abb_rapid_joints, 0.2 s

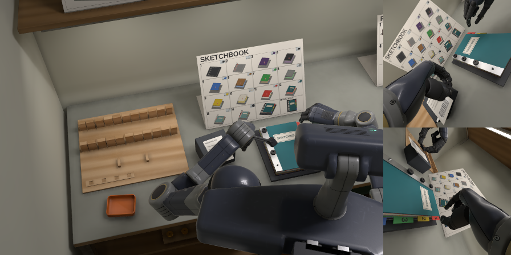R joints 2 49 -19 42 78 -61 -98, 659 27 96, 38 41 -83, 4 89 45, 9, tips 15 30 124, 15 64 126, 6 44 74, -10 40 66, -21 39 60. L joints 65 48 -82 112 28 -80 30, 487 231 126, 1 7 -100, -100 6 -1, 12, tips 15 -33 124, 24 -60 125, 6 -62 125, -10 -43 56, -22 -41 51. Torso joints 601. Base. Camera -494 141 1422, 61 18 -77, 23 -97 -4
T_ROB_R: MoveAbsJ [1.7,48.7,-18.9,41.8,78.3,-60.6,-98.4], vmax, fine, tool0;
T_ROB_R: g_MoveTo 9.1;
T_ROB_R: Set_thumb [14.9,29.6,124.2];
T_ROB_R: Set_index [15.2,63.6,125.5];
T_ROB_R: Set_middle [6.4,43.8,74.1];
T_ROB_R: Set_ring [-9.6,40.0,66.2];
T_ROB_R: Set_little [-21.3,39.3,59.6];
T_ROB_L: MoveAbsJ [64.7,48.1,-82.4,111.9,28.5,-79.7,30.4], vmax, fine, tool0;
T_ROB_L: g_MoveTo 12.4;
T_ROB_L: Set_thumb [14.6,-33.4,123.8];
T_ROB_L: Set_index [23.6,-59.9,124.8];
T_ROB_L: Set_middle [6.1,-61.6,124.7];
T_ROB_L: Set_ring [-10.4,-42.5,56.1];
T_ROB_L: Set_little [-21.9,-41.5,50.8];
Set_torso [601.4];
Set_base [0.0,0.0,0.0];

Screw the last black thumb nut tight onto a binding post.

T_ROB_R: Set_thumb [14.9,29.9,124.2];
T_ROB_R: Set_index [15.5,63.7,125.7];
T_ROB_R: Set_middle [6.4,43.7,74.1];
T_ROB_R: Set_ring [-9.6,40.0,65.8];
T_ROB_R: Set_little [-21.1,39.3,59.7];
T_ROB_L: MoveAbsJ [56.4,47.1,-83.2,112.4,24.7,-82.0,35.5], vmax, fine, tool0;
T_ROB_L: g_MoveTo 0.0;
T_ROB_L: Set_thumb [15.2,-43.3,120.8];
T_ROB_L: Set_index [22.6,-55.9,123.1];
T_ROB_L: Set_middle [5.9,-56.4,122.8];
T_ROB_L: Set_ring [-10.6,-42.8,55.8];
T_ROB_L: Set_little [-21.4,-41.4,50.7];
Set_base [0.1,0.0,0.0];
